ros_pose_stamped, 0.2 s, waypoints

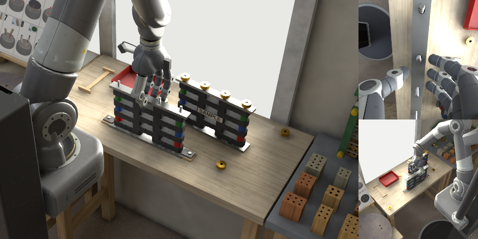R 491 31 1002, 0 0 -100, 100 6 0, 34, tips 0 -30 176, 30 28 178, 0 28 178, -30 28 178. Base. Camera -554 -716 1975, 66 40 -63, 56 -83 6
pose: {position: {x: 0.4913, y: 0.0310, z: 1.0025}, orientation: {x: -0.684, y: -0.729, z: 0.000, w: 0.001}}
gripper: {position: 0.0339}
thumb: {thumb_x: 0.0000, thumb_y: -0.0296, thumb_z: 0.1761}
index: {index_x: 0.0303, index_y: 0.0276, index_z: 0.1781}
middle: {middle_x: 0.0000, middle_y: 0.0276, middle_z: 0.1778}
ring: {ring_x: -0.0303, ring_y: 0.0275, ring_z: 0.1781}
base: {forward: 0.0000, left: 0.0000, turn_left: 0.000}

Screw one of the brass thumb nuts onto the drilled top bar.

pose: {position: {x: 0.4907, y: 0.0307, z: 1.0034}, orientation: {x: -0.680, y: -0.734, z: 0.000, w: -0.001}}
gripper: {position: 0.0426}
thumb: {thumb_x: 0.0000, thumb_y: -0.0338, thumb_z: 0.1760}
index: {index_x: 0.0303, index_y: 0.0314, index_z: 0.1780}
middle: {middle_x: 0.0000, middle_y: 0.0314, middle_z: 0.1778}
ring: {ring_x: -0.0303, ring_y: 0.0313, ring_z: 0.1781}
